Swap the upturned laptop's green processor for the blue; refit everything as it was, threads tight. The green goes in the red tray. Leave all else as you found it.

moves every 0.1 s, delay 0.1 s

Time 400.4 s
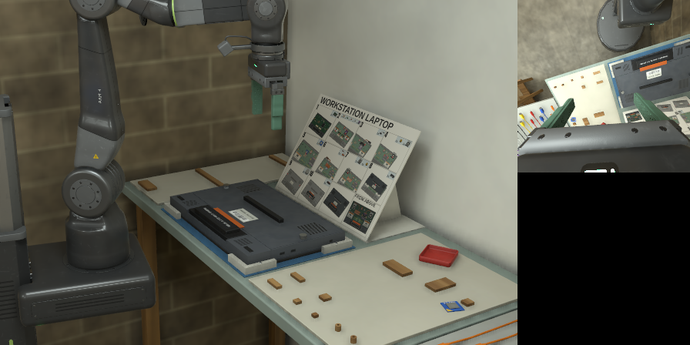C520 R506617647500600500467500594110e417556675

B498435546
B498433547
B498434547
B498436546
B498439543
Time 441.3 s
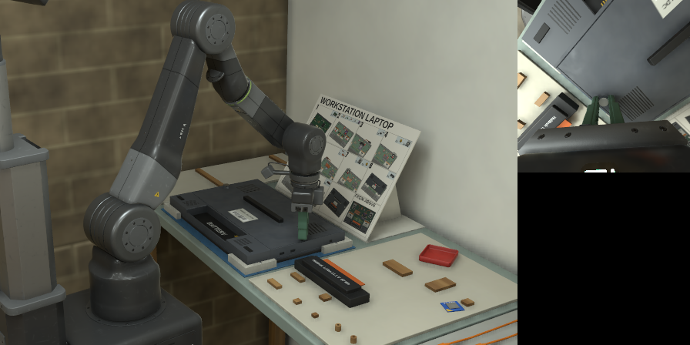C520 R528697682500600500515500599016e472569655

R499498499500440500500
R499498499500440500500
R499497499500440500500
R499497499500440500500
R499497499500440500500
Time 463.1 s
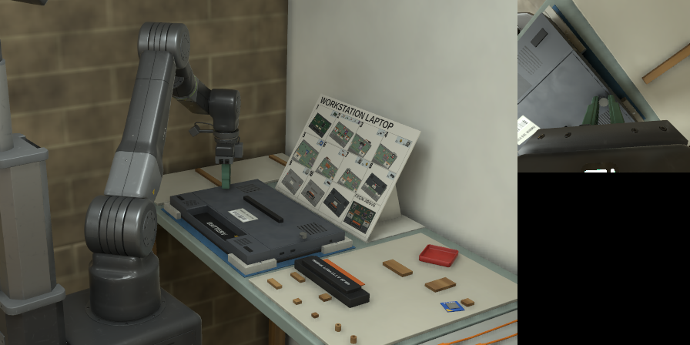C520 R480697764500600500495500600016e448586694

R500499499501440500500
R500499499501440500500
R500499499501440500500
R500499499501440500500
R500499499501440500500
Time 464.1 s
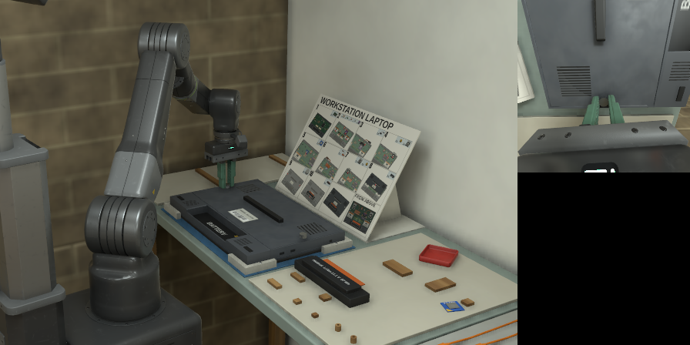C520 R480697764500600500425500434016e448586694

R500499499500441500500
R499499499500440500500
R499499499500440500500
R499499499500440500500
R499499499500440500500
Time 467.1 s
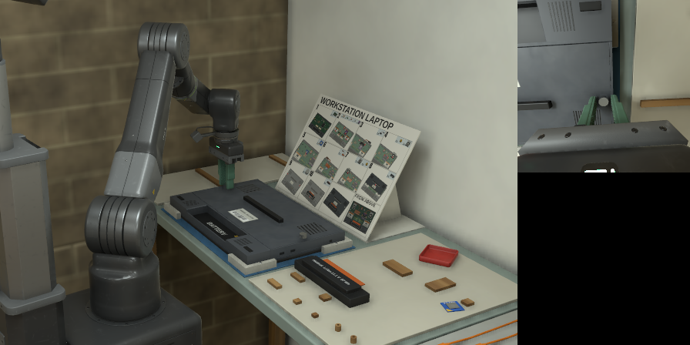C520 R480697764500600500457500590026e448586694

R500499498500560500500
R499499499500560500500
R500499499501560500500
R500499499501560500500
R500499498500560500500
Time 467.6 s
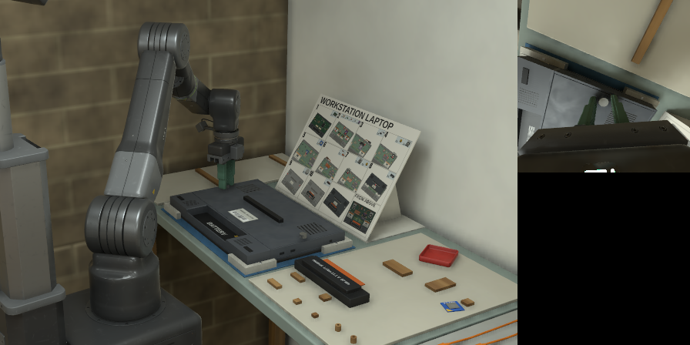C520 R480697764500600500562500578026e448586694

R500499499500556500473
R500499499500535500500
R500499499500513500500
hold
hold
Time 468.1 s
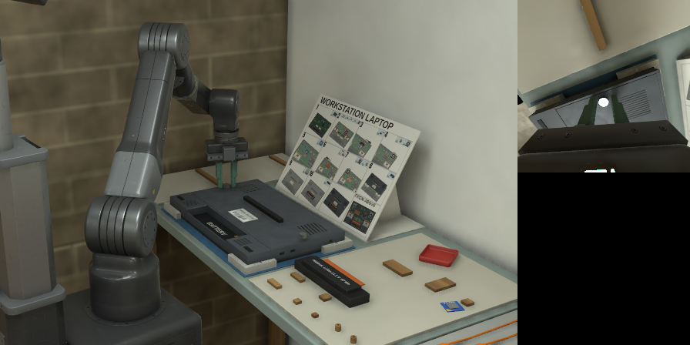C520 R480697764500600500597500524019e448586694

hold
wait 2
R500499498500475500500
R500499498500450500500
R500499498500441500500
R500499499500440500500
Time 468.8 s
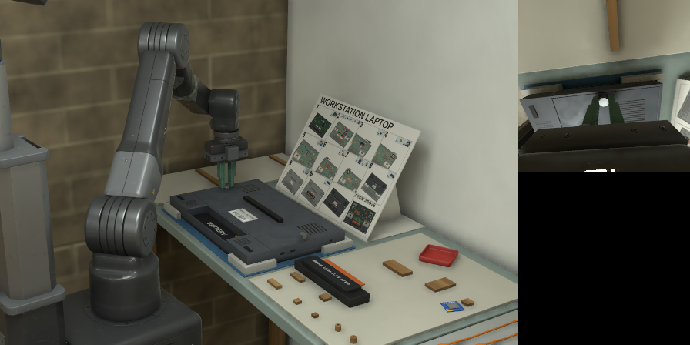C520 R480697764500600500582500557016e448586694

R500499499500440500500
R500499499501440500500
R500499499500440500500
R500499499500440500500
R500499499500440500500
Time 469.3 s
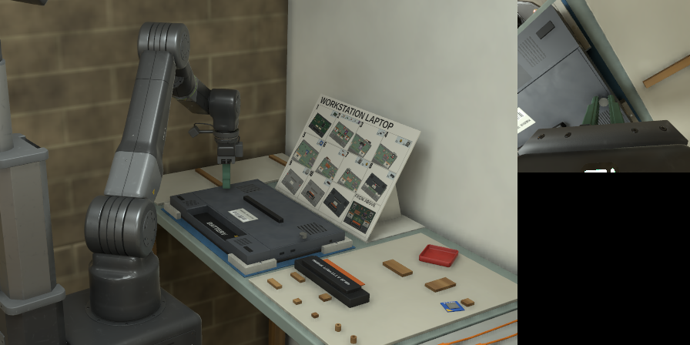C520 R480697764500600500485500599016e448586694

R500499499500440500500
R500499499500440500500
R500499499501440500500
R500499499501440500500
R500499499500440500500
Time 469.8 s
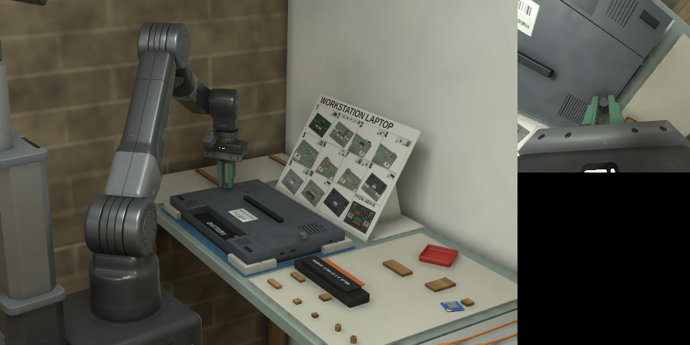C520 R480697764500600500404500529016e448586694

R500499499500440500500
R500499499500440500500
R500499499500440500500
R500499499500440500500
R499499499500440500500
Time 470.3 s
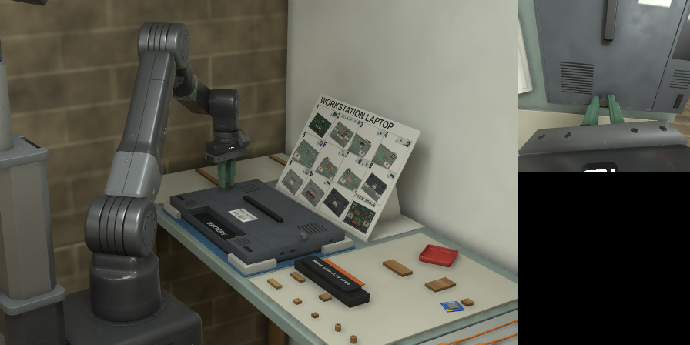C520 R480697764500600500432500427016e448586694

R499499499500440500500
R499499499500440500500
R500499499500440500500
R500499499500440500500
R500499499500444500510
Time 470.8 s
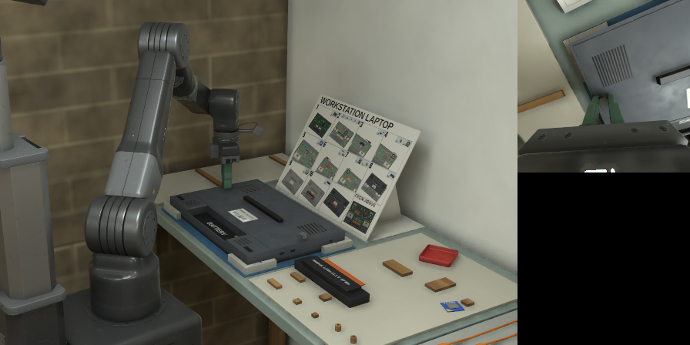C520 R480697764500600500536500407016e448586694

R500499499500465500500
R499499499500487500500
hold
hold
R500499498
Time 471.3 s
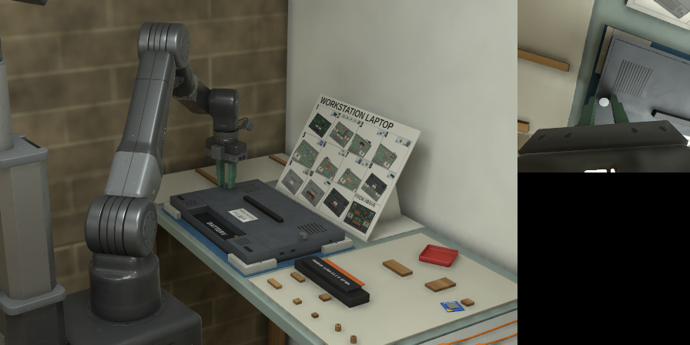C520 R480697764500600500579500439026e448586694

R500499498500505500500
R500499498500525500500
R500499499500547500500
R500499499501558500500
R500499499500560500500
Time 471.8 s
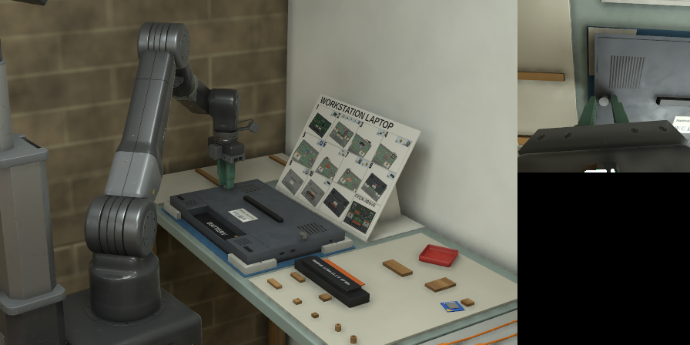C520 R480697764500600500553500415026e448586694

R500498498500560500500
R500499499500560500500
R500499498500560500500
R500499499500560500500
R500499499500560500500
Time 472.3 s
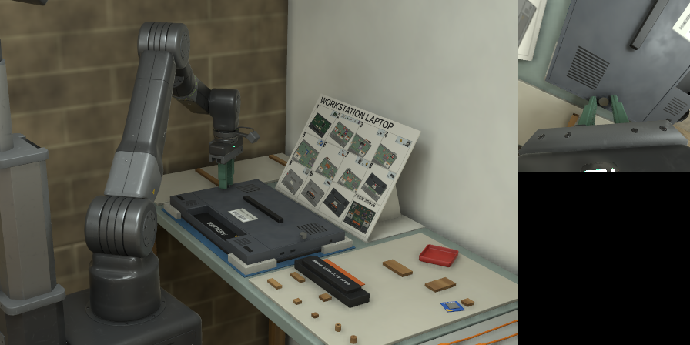C520 R480697764500600500446500416026e448586694

R500499499500560500500
R500499498500560500500
R500499498500560500500
R499499499500560500500
R499499499500560500500
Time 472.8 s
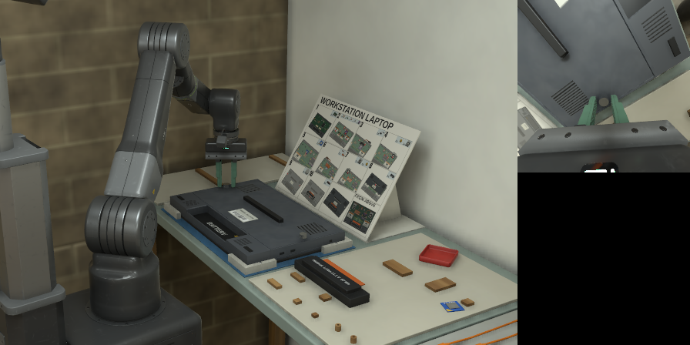C520 R480697764500600500401500512026e448586694

R500499499500560500500
R500499498500559500500
R500499499501559500500
R500499499501560500500
R500499499500560500500
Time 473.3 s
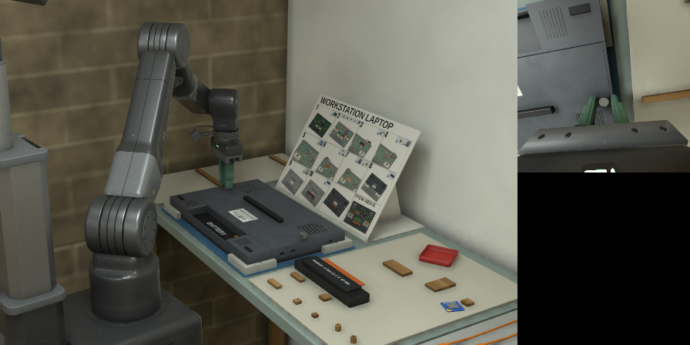C520 R480697764500600500457500590026e448586694

R500499498500560500500
R500499498500560500500
R500499499501560500500
R500499499501560500500
R499499499500556500474
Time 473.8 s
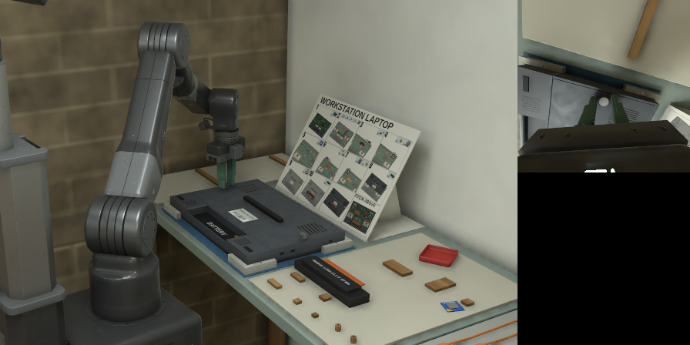C520 R480697764500600500571500571026e448586694

R499499499500535500500
R500499499500513500500
hold
hold
hold
